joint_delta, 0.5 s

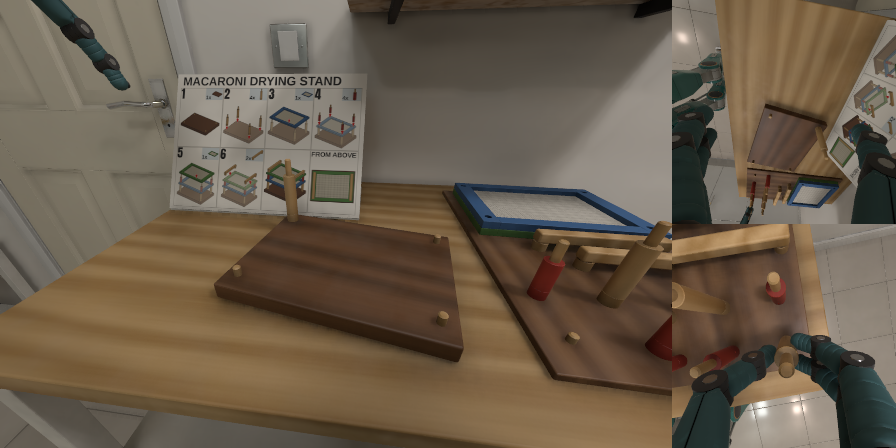R joints 44 105 -56 120 -100 53 -43, 384 -449 82, 27 -4 -96, -15 -99 0, 12, tips 0 -15 146, 12 14 147, -12 15 147. L joints 98 87 -80 97 -63 83 36, 455 324 252, 2 -24 -97, 100 10 0, 126, tips 0 75 145, 12 -74 147, -12 -74 147. Torso joints 481. Base. Head 7 29. Camera 198 11 242, 87 10 -48, 12 -99 0

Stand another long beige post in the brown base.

R519528521507547523477488t500506498i500495498m500496499 B500500500 E499499
